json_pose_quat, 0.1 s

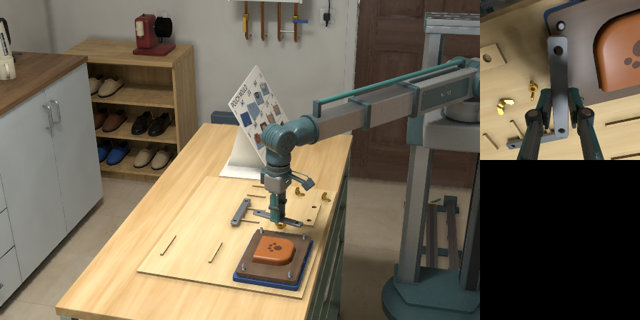R 648 -515 85, 0 0 -100, 96 -28 0, 21. Base. Camera 2163 -218 996, -87 -23 -43, -25 97 -2
{"arm": {"position": [0.648, -0.515, 0.085], "rotation": [0.001, 0.801, 0.599, -0.002], "gripper": 0.021}, "base": [0.000, 0.000, 0.000]}

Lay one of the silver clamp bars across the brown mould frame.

{"arm": {"position": [0.670, -0.497, 0.079], "rotation": [0.001, 0.726, 0.688, 0.001], "gripper": 0.000}}
